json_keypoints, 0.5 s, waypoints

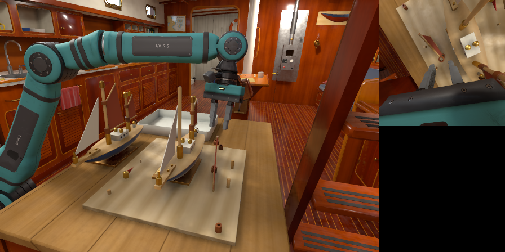R 870 46 996, -8 -21 -97, -95 32 1, 32. Base. Camera 895 -596 1224, -17 92 -35, 98 19 2
{"arm": {"points": [879.8, 71.3, 1113.1, 894.4, 37.7, 995.9, 844.9, 54.3, 996.6]}, "base": [0.0, 0.0, 0.000]}

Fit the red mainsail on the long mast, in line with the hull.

{"arm": {"points": [876.9, 60.7, 1061.6, 891.3, 26.8, 944.5, 841.8, 43.6, 945.2]}, "base": [0.0, -0.1, 0.000]}
